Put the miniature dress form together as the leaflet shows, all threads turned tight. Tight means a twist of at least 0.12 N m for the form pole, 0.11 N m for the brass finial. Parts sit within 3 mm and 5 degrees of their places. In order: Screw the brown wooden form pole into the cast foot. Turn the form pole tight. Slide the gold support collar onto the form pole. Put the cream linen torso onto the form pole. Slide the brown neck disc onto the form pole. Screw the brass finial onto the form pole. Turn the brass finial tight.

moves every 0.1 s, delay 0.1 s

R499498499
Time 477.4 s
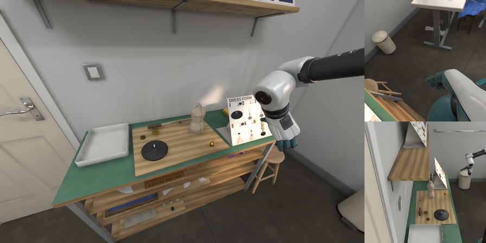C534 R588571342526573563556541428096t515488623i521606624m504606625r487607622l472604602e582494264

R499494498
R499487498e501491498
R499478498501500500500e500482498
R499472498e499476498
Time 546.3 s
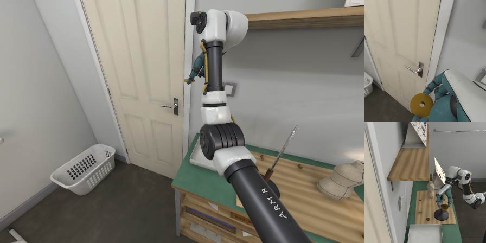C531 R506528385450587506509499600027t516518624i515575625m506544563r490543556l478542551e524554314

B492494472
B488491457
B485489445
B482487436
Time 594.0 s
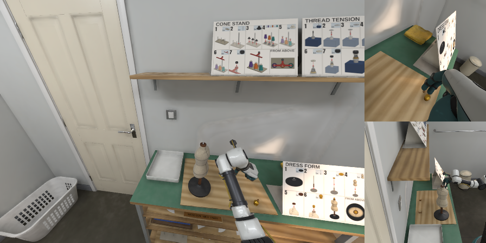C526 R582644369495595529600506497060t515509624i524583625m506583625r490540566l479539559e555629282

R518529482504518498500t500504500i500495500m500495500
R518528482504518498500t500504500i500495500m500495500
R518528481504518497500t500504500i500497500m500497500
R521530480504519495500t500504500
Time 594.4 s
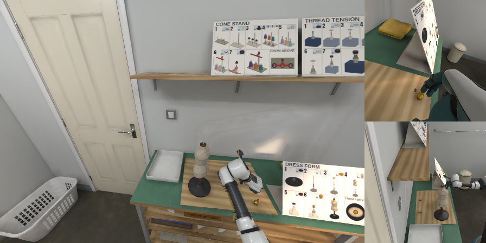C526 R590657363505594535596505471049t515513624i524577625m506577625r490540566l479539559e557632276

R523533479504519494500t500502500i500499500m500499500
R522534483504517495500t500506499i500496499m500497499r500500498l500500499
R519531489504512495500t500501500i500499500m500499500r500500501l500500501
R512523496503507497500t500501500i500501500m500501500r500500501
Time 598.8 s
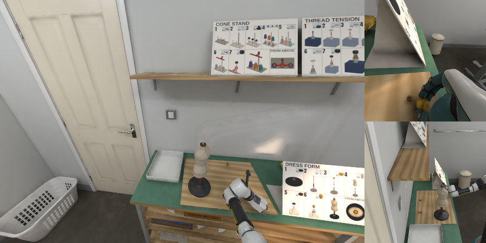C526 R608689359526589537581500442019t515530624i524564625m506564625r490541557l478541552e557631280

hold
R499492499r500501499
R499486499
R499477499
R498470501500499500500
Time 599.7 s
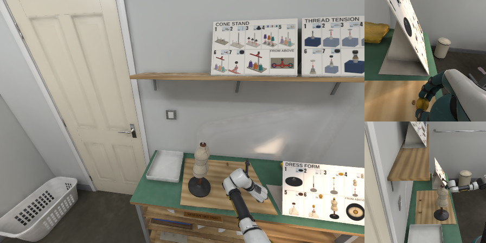C526 R603671364520591537588500453019t515530624i524564625m506564625r490542556l478541551e559631278

R471453527497476503500
R470452526497476503500
R470451525498476503500
R470451523498477504500
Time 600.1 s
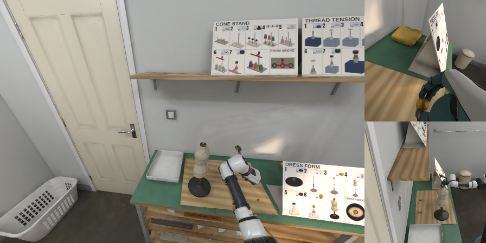C526 R591652376502593537599503486019t515530624i524564625m506564625r490542556l478541551e557628283

R470450521498477503500
R469449519499477503500
R467450516500477502500
R467450514501476502500
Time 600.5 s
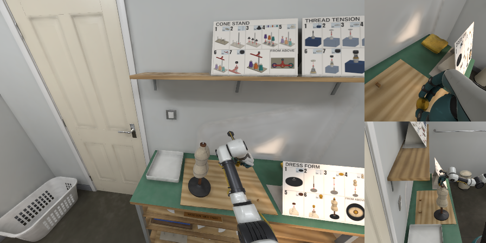C526 R578632384487594533598507519019t515530624i524564625m506564625r490542556l478541551e553623291

R464451512501475502500
R462452510502475502500
R459454508503475501500
R456456506503474501500
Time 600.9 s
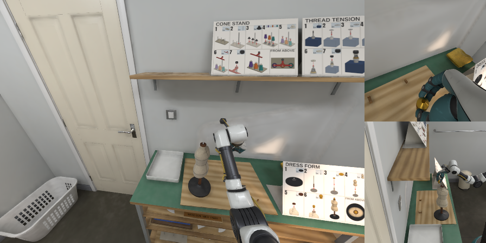C526 R563613389474593527585509552019t515530624i524564625m506564625r490542556l478541551e549616299

R453460503504474501500
R452463501504475502500
R453467499504476502500
R456471497505478501500
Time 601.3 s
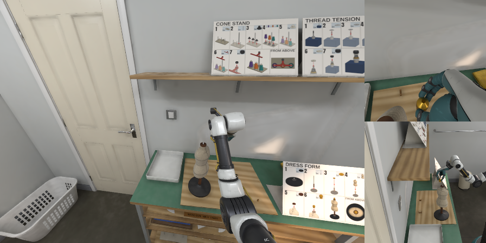C526 R543597391464591521561507579019t515530624i524564625m506564625r490542556l478541551e541610305

R463478496505481501500
R470486496504484501500
R479496496503489500500
R487503497502494500500
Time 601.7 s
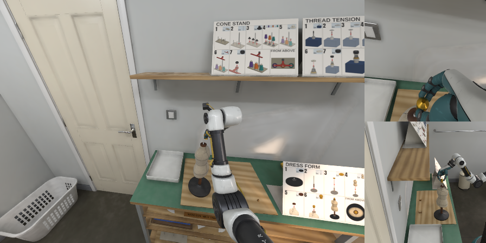C526 R529590390458589516538502592019t515530624i524564625m506564625r490542556l478541551e535607307

hold
R498500498501499501500
R499498498
hold
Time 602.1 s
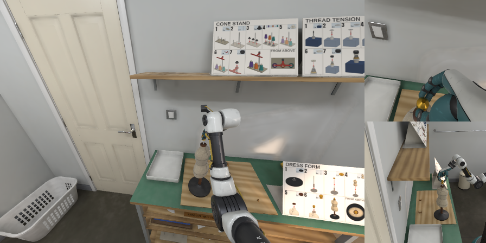C526 R527592389457589516535500594019t515530624i524564625m506564625r490542556l478541551e534608305

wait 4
R499498498
hold
hold
hold
R499501498500500499500
R499504497
R499506497501500499500
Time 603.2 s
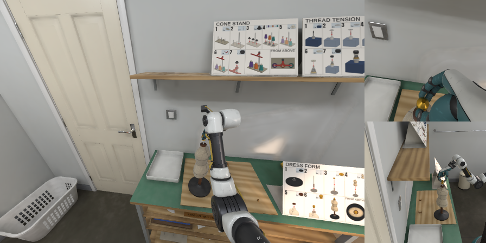C526 R527592389457589516535500594019t515530624i524564625m506564625r490542556l478541551e534609305

R499507497
R499506498
R499505498
R499505498
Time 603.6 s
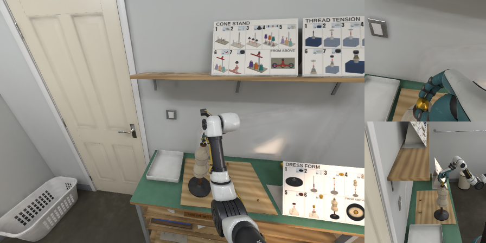C526 R527595389458589517535499594019t515530624i524564625m506564625r490542556l478541551e534611303

R500504498
hold
R499499499
R499499499
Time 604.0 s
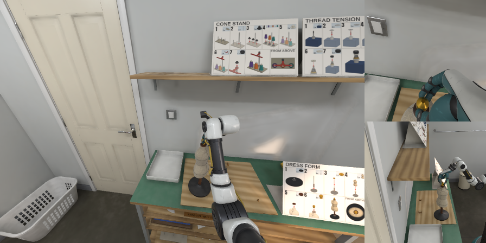C526 R527597388458589517535499594019t515530624i524564625m507564625r490542556l478541551e535613302

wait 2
R498499499t501505499i500498499m500497499r500501500
R497498499500499499500t499500500i500499500m500499500r500500499
R497498499501494498500t500498500i500502500m500502500r500499500
R498498499501488496500t500496500i500505500m500505500r500499500
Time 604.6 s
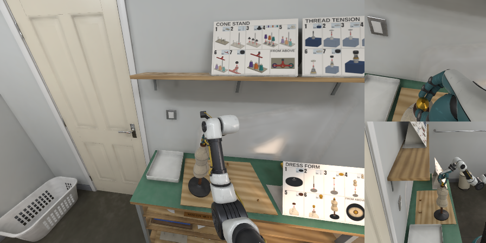C526 R527597389458589517535499594020t516530624i524564625m507565625r490542556l478541551e534613302

R498498500502482495500
R498497500503478494500i500503500r500501500
R499497500504477493500t500498500r500499502l500499501
R499497500504476493500t500498500r500499506l500498505
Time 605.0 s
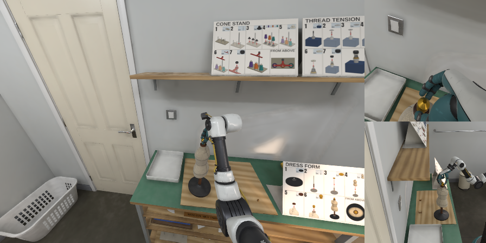C526 R527598389462592509512495599028t515526624i524569625m507569625r490541556l478541551e539611304

R498498500503476493500i500501500r500499505l500499504
R498498499503476493500
R498497499504476493500r500501504l500501503
R498497499504476494500
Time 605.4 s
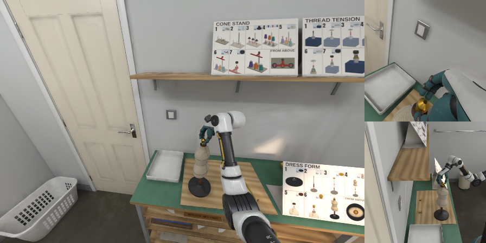C526 R526597389470595502477491597030t515524624i524569625m507570625r490540561l478540555e544608306

R498497499503476493500
R499498499503476493500r500500502l500500502
R498498499503476493500r500499501
R498498499503476493500r500499501
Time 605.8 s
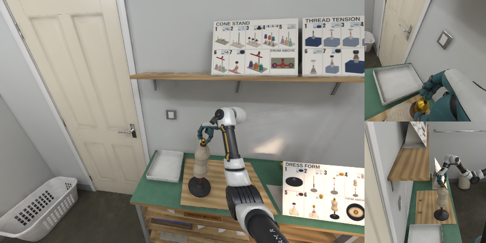C526 R526597389479598497444490583031t515524624i524570625m507570625r490541565l478540558e547602310

R498498499504476493500l501499501
R498498499504476493500
R497498498503476493500
R497497498503477493500i500501500
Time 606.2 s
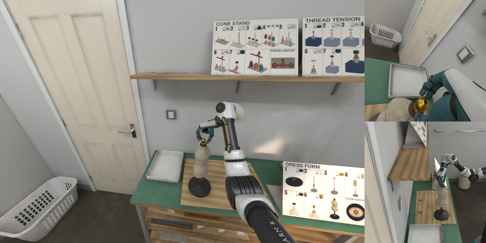C526 R527597389490600497419494558031t515524624i524570625m507570625r490540566l479540559e546595313

R498498498503480494500t500504499i499499500m500498500
R499498498502485496500t500501500m500499500
R499498498501491497500t500503500i500499500
Rt500507499i500498500m500497499r500500498l500500498
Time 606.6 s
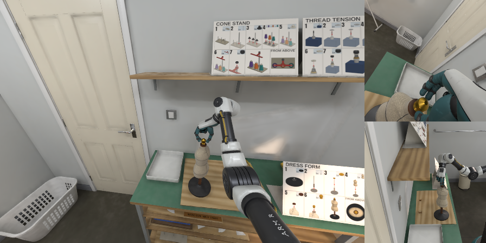C526 R527597389499600499405499533028t515526624i523569625m507568625r490540566l479539559e544588316

Rt500499500i500502500m500501500r499500500l500499500
Ri500500501m500500501l500500501
Rr500500501
Ri500496500m500496500
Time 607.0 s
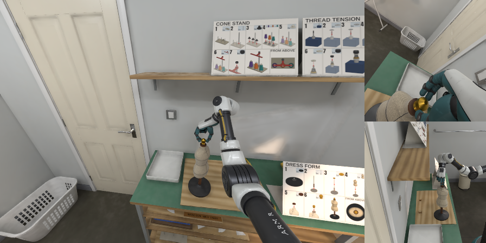C526 R527597389501600500405501530027t515527624i523570625m507568625r490540565l479539559e543587317

R498498498501501501500i500494500m500494500
R499498498501513501500i500496500m500497500
R499499498500534500500t500504499i500498499m500499499l500500499
R499499498500549500500t500504501i500498500m500499500l501500500
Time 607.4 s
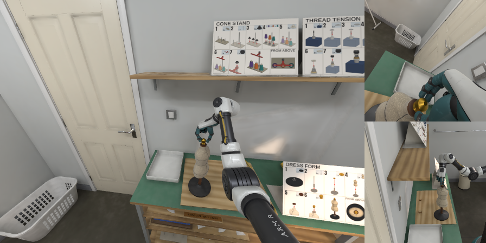C526 R527597389500600500409500542024t515525624i524565626m507564626r490540566l478539560e543589316

R498498497500556500500i500498500
R499498498500558500500t500499500i500501500m499500500
R498499499500559500500t501503499i500499499m499497499r500500499l500500499
R499499499500558499500t501507498i499497499m499495498r500500497l500500497
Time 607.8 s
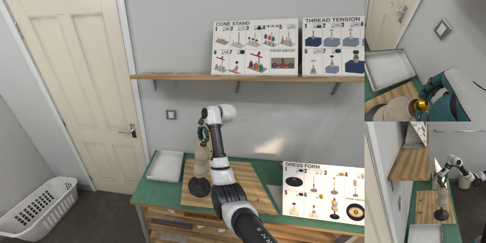C526 R526597389499600500457500590022t515528625i524564626m507565626r490540566l479539560e534602310

R499498498499558499500t501509498i499495499m500495498
R499498498499558499500r500500497
R499498499499559499500t501509498i500494499m500493498r500500497l501501498
R499498498499558499500l501501498
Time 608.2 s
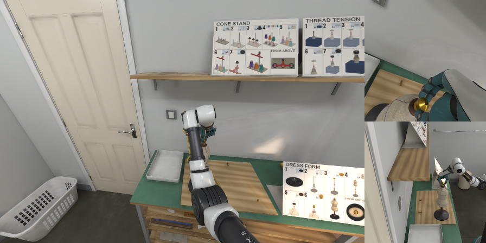C526 R527597389498600500547501588019t515529624i523563625m506563625r490540563l479539557e518601307

R499498498499557499500r500500497l501501498
R499498498499548498500t500506499i499497499m500496499r500500499l500500499
R498498498500528499500t500501500i499500500m500500499r500500501l500500501
R498498498500502500500t500498500i499502500m500502500
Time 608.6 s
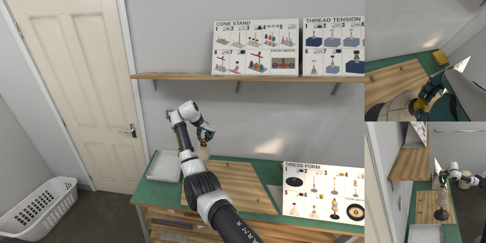C526 R527597389500600500594500535019t515529624i524562625m506563626r490540560l479540555e512589310

R499498498500474500500t500498500i500503500m500503500
R499499498500455500500m500502500
R499499498500445500500
R500498499501442500500
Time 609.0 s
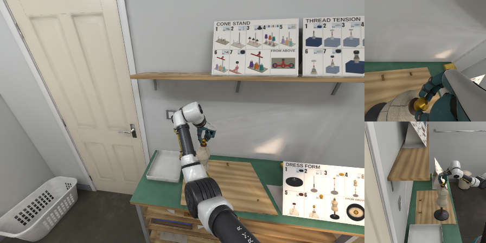C526 R527597389499600500573501569024t515527624i524566625m506566625r490540562l479540556e513595308

R500498499501441499500
R500498499501441499500i500501500m500501500
R499498499501441500500r500500502l500500502
R499498499500441500500l500499503
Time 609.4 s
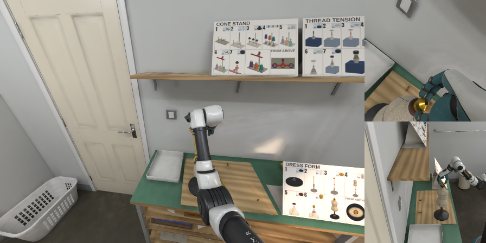C526 R527597389500600500508500600024t515527624i524566625m506566625r490540562l479540556e523603307

R499498498500441500500r500500502
R499498498500442501500r500500502
R499498498500441501500
R499498498499446501500t500502500i500498500m500498500r500500502l500500501
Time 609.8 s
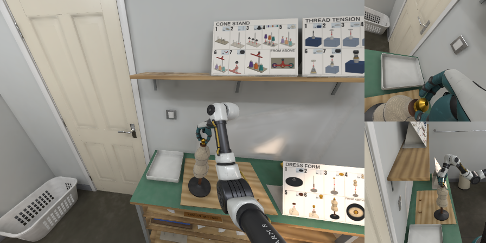C526 R526598389500600501424500565026t515527624i524567625m506567625r490540565l479539559e539598312

R499497499499467501500t500505499i500497499m500497499r500500501
R499498499500493501500t501509498i499495499m500495498r500501498l500500498
R499498498500523500500t501511497i499495499m500495498r500500497l501500497
R499498498500544500500m500497499
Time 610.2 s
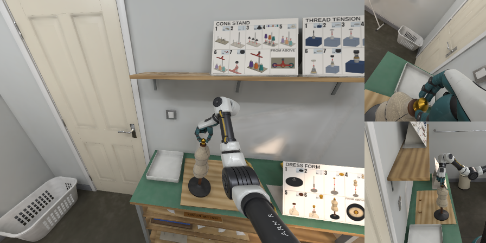C526 R526597389500600500407500536020t515529624i523564625m506564624r490540564l479539558e543588316

R498498498500555500500t501510498i500496499m500497499r500500497l501501497
R498498498500559500500m500496499
R498498499500559500500i499495499r499500497l500500498
R498498499500559500500t502510498m500495499r499500497l500500498
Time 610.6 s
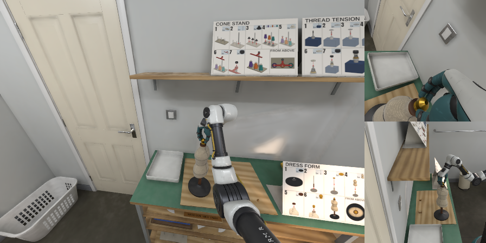C526 R526597389499600500458499591019t515530624i524564625m506564624r491540561l479540555e535601310

R499498499499559500500l500500498
R499498498499560499500t502511497r500501497l500501498
R499498498499559499500
R498498499500559499500
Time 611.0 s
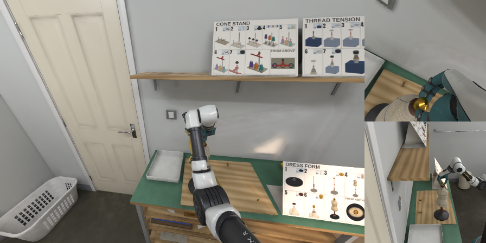C526 R527597389498600500529501596019t515530624i523563625m506564625r490540558l479540553e519602307

R499498499500558499500t502510497i499494498r500501499l500501498
R499498498499555499500t502508498i500495499m500496499l500501499
R499498498499537499500t501503499i500498499m500498499
R499497498500514499500t500499500i500501500m500501500r500499501l500499501
